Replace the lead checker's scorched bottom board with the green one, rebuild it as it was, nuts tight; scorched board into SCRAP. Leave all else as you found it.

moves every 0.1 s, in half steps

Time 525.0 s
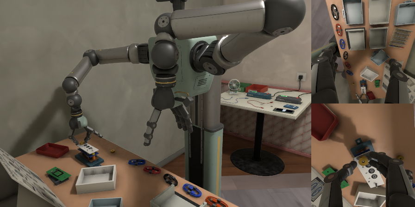C518 R391638524500600501594500534030t500476645i523524646m500523647r477602629e402535590 L506577407500600500422500438126t500576645i523426647m500426647r477426647e578496399

R496500501501618502500e499512498
R495502504500618500500
R494496502500618500500
R496500506501616502500e500506500
R497500508501618502500
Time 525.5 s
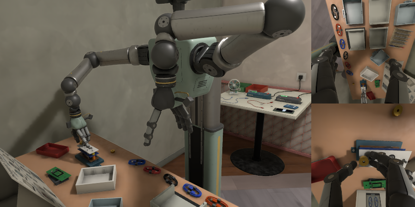C518 R389639525500600500580500440030t500476645i523524646m500523647r477602629e403538591 L506577407500600500422500438126t500576645i523426647m500426647r477426647e578498400

R498498507501618502500
R501500508500618500500
R503500507501618502500
R503500507501618502500e503510503
R505498507501620502500e504508505
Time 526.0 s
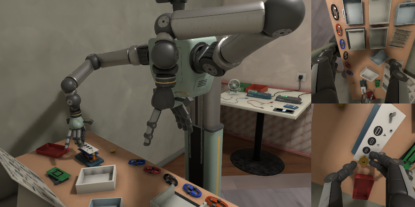C518 R389639527500600500471500404030t500476645i523524646m500523647r477602629e404542593 L506577407500600500422500438126t500576645i523426647m500426647r477426647e578497400

R505498507501620502500e503504507
R507502506501616502500e502510506
R508500503501616502500e503508507
R508500503500618500500
R507500502500608500500
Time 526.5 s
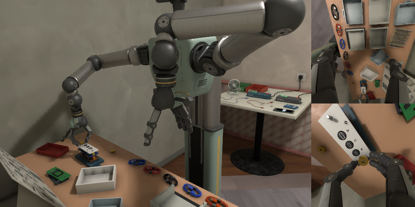C518 R390639528500600500404500472030t500476645i523524646m500523647r477602629e404544595 L506577407500600500422500438126t500576645i523426647m500426647r477426647e578497399

R507500502501568502500
R503500501501526502500
hold
R503498501
Rt500501500i500499500m500498500
R503498501500498500500t500504500i500495500m500495500
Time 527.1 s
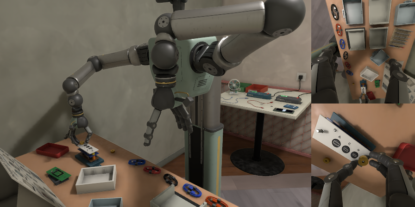C518 R391639528500600500400500502029t500476645i523523646m500522647r477602629e405545595 L506577407500600500422500438126t500576645i523426647m500426647r477426647e578497399

R500498500500496500500t500508500i500492500m500491500
R500498500498494501500t500511500i500489500m500490500
R501498502498492501500t500504500i500495500m500494500
R503498501500488500500t500499500i500495500m500501499
R500500500500480500500t500503499i500499499m500495498
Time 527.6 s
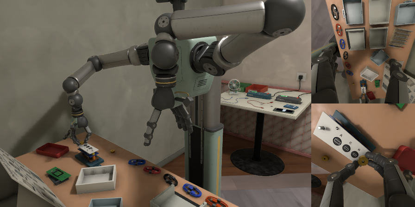C518 R391639528500600500400500494020t500481645i523514647m500518647r477602629e405545596 L506577407500600500422500438126t500576645i523426647m500426647r477426647e578497399

R498500501500454500500t500507497i500496498m500492497r500496503
R496498501499426498500t500512496i500494497m500489497r500494505
R496498500499404498500i500494498m500489497r500494505e495490487
R497498497500390500500r500494505
R496498495500384500500r500494505
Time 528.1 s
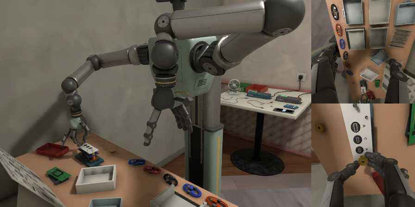C518 R389640527500600500436500424015t500483645i523513646m500516647r477595635e404543595 L506577407500600500422500438126t500576645i523426647m500426647r477426647e578497399

R498498494499384498500i500494498r500493505e494492485
R500498494499384498500r500493504
R502498493499384498500
R504498494499382498500r500494504e495484487
R504498494500382500500r500493504
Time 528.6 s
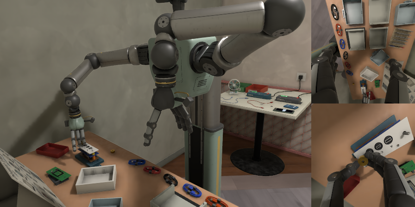C518 R388639525501600500528499404016t500483645i523512646m500516647r477587640e403540592 L506578407500600500422500438126t500576645i523426647m500426647r477426647e578497399

R505496496500384500500
R507498497499384498500r500497501
R508498499499384498500r500497501
R508498499500384500500e497486486
R509498501500384500500m500489496r500497501e496482489
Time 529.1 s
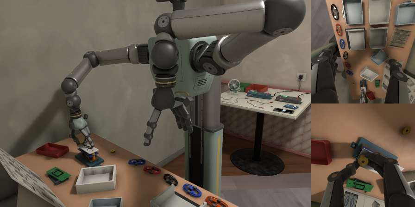C518 R390639524500600500600500491016t500483645i523513646m500516647r477580644e402538589 L506577407500600500422500438126t500576645i523426647m500426647r477426647e578497399

R508498503500384500500e496488491
R507496506500384500500
R505498507500384500500
R505498507500384500500e498486494
R503496507499382498500e498482494
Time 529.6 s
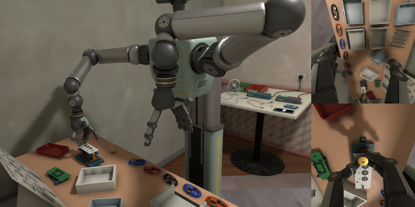C518 R392639524500600501562500578015t500483645i523512646m500516647r477578645e402534589 L506578407500600500422500438126t500576645i523426647m500426647r477426647e578498400

R501496508499386498500e499482498 Le495500498
R499496509498386501500e501484497
R497498508498386501500
R497496508498382501500
R496496506498384501500
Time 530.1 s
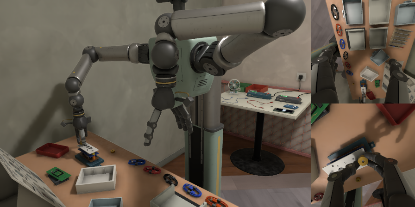C518 R393639527500600500450500586015t500483645i523512646m500516647r477578645e402530589 L506577407500600500422500438126t500576645i523426647m500426647r477426647e578497399

R493498505499384498500
R493496503499386498500e498480490
R494496500498390501500
R496496500498432501500
R499496498498474501500
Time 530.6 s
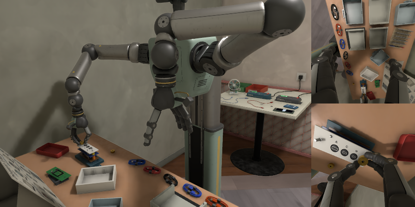C518 R391639528500600500402500520015t500483645i523512646m500516647r477578645e402527589 L506577407500600500422500438126t500576645i523426647m500426647r477426647e578497399

hold
hold
R501496497500504500500t500508497i500496498m500492497
Rt500503499i500499499m500497499
R500496496498506501500t500499500i500501500m500501500
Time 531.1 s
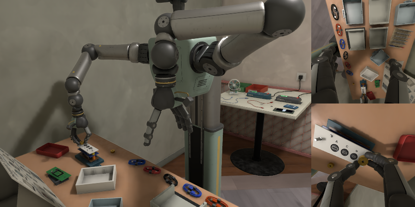C518 R391639528500600500402500521017t500482645i523513646m500517647r477578645e402527589 L506577407500600500422500438126t500576645i523426647m500426647r477426647e578497399

R500496496498510501500
R501496497500514500500t500499500i500501500
R501496497500522500500t500499500i500501500m500501500
R503496497498548501500t500497500i500503500m500502500
R506496498499576503500t500493499i500508500m500506499r500508496
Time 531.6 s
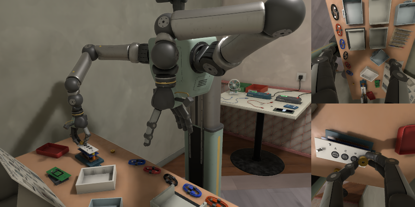C518 R391639527500600499412500548023t500479645i523515646m500520648r477578645e402528589 L506578407500600500422500438126t500576645i523426647m500426647r477426647e578497399

R506498498501598502500t500493500i500508501m500506499r500514493
R505498496500608500500t500496500m500504499r500514492e500512494
R504500494500614500500t500499500m500501500r500513491
R502498495501614502500i500502500r500512491
R503500497501618502500m500499500e498512494
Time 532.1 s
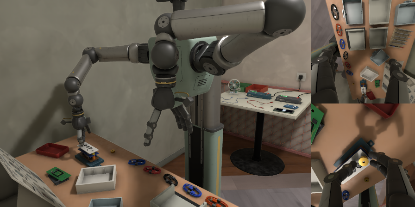C518 R392639526500600500485500599032t500475645i523522647m500524647r477596634e402532589 L506578407500600500422500438126t500576645i523426647m500426647r477426647e578497399

R500498496500616500500r500506495
R498498494500616500500
R497498497501616502500
R496500500501616502500e497510493
R496500500501616502500
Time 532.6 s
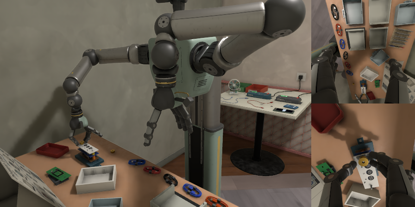C518 R391639524500600500587500550031t500475645i523523646m500524647r477602629e402535589 L506578407500600500422500438126t500576645i523426647m500426647r477426647e578498399

R495498498500616500500
R496496500500618500500
R497500503501616502500
R495500504501616502500e502510499
R496498506500616500500
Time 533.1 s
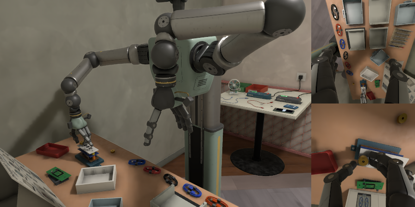C518 R389638524500600500584500446031t500475645i523523646m500524647r477602629e402538590 L506577407500600500422500438126t500576645i523426647m500426647r477426647e578497399

R498498507500616500500
R499500509501618502500
R498498507501614502500e500504506
R501500508501616502500
R503496507501616502500
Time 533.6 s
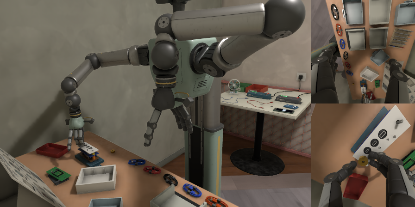C518 R389639526500600500491500400031t500475645i523523646m500524647r477602629e403541593 L506577407500600500422500438126t500576645i523426647m500426647r477426647e578498399

R505496507500614500500
R507500508500616500500
R507500506501616502500e503508501
R508500503501616502500e502506499
R507500502500618500500
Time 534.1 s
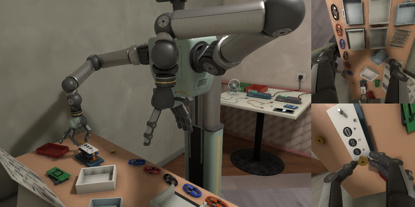C518 R390639527500600500407500462031t500475645i523523646m500524647r477602629e404543595 L506577407500600500422500438126t500576645i523426647m500426647r477426647e578497399

R510502503500610500500
R505498502501566502500
R503498501501524502500
hold
hold
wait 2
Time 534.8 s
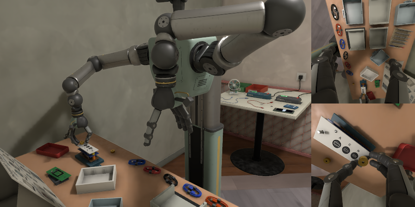C518 R391639527500600500400500502031t500475645i523523646m500524647r477602629e405545595 L506577407500600500422500438126t500576645i523426647m500426647r477426647e578497399

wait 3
R503498501500498500500t500503500i500497500m500497500
Rt500507500i500493500m500493500
R503500501500494500500t500510500i500490500m500490500
R503500501500490500500t500506500i500496500m500495500
R503498501500488500500t500502499i500499499m500498499r500499501
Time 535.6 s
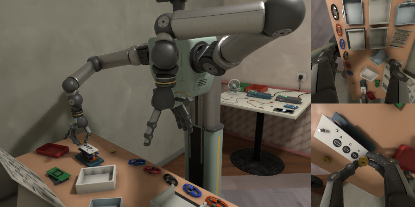C518 R391639527500600500400500499020t500481645i523516647m500519647r477602629e405545595 L506577407500600500422500438126t500576645i523426647m500426647r477426647e578497399

R500498500500480500500t500504497i500499498m500495497r500496504
R498500501499454498500t500507496i500496497m500492496r500494505e497488497
R497498499499428498500i500496498r500494505
R497496499500404500500t500508498i500495500m500491498r500494505
R497498497497392499500i500497500r500494505
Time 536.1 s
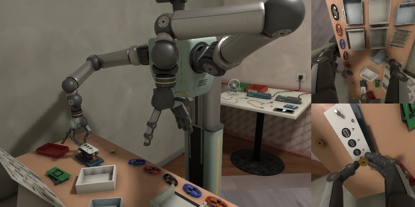C518 R390639527500600500410500457018t500483644i523513644m500518646r477597634e404543594 L506577407500600500422500438126t500576645i523426647m500426647r477426647e578498399

R497498497499384498500r500493505
R497498497499384498500t500508497i500498499m500490497e495488487
R498498494499384498500t500509497i500497499
R500498494500384500500r500496503
R502498495500384500500r500495503
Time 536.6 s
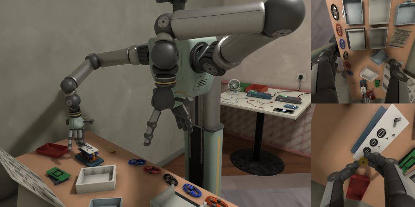C518 R389639526501600500496500400017t500483644i523511644m500518646r477589640e403541592 L506577407500600500422500438126t500576645i523426647m500426647r477426647e578497399

R502498495499384498500r500496502e496486489
R502498495499386498500r500500499
R505498496500386500500r500499500
R505498496500386500500t500508497r500496502
R506498498499384498500i500497499r500494503e497488486
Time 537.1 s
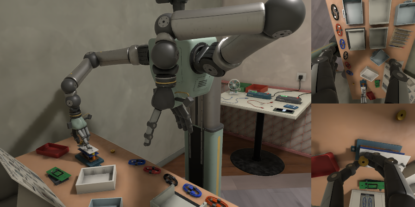C518 R390639524500600501591500459017t500483644i523511645m500518646r477584642e402538590 L506577407500600500422500438126t500576645i523426647m500426647r477426647e578498399

R506498500499384498500
R506500500499384498500
R507498502500384500500m500489497r500497501e498486494
R508498503498384501500
R506498504499384498500
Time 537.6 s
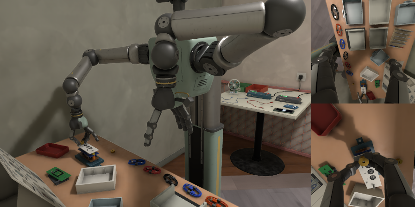C518 R391639524500600501585500553017t500484644i523511645m500519647r477579645e402535589 L506578407500600500422500438126t500576645i523426647m500426647r477426647e578498399

R504498505499384498500
R505498507499384498500e496484495
R503498507498386501500e499480498
R500500506498384501500
R500498506499384498500i500496498
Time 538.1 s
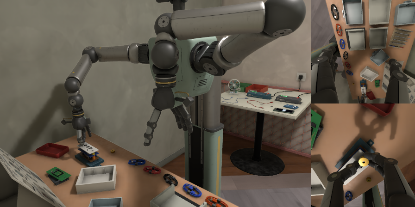C518 R392639525499600500492500600017t500483644i523511645m500519647r477577645e402531589 L506577407500600500422500438126t500576645i523426647m500426647r477426647e578497399

R498496507499384498500
R496496506499384498500
R496492506498386501500e500480496
R495492504498392501500
R496492501500432500500
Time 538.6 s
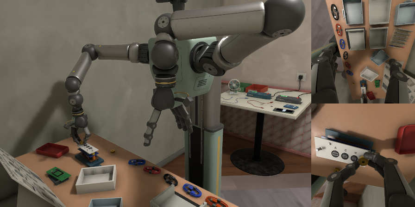C518 R391639527500600500405500531017t500483644i523510644m500518647r477577645e402527589 L506578407500600500422500438126t500576645i523426647m500426647r477426647e578498399

R500492500500476500500
hold
hold
Rt500506498i500498499m500493497
R502494499498504501500t500502499i500499500m500497499
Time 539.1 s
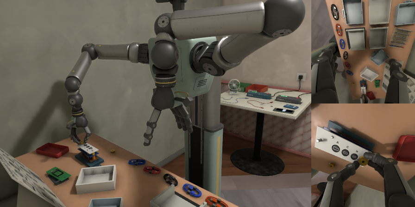C518 R391638527500600500402500521018t500482645i523510644m500518647r477577645e402526589 L506577407500600500422500438126t500576645i523426647m500426647r477426647e578497399

R502494499498506501500t500499500i500501500m500501500
R502496499500510500500
R502496499500512500500t500499500i500502500m500501500
R503498501500520500500m500501500
R504498500500546500500t500497500i500504500m500503500
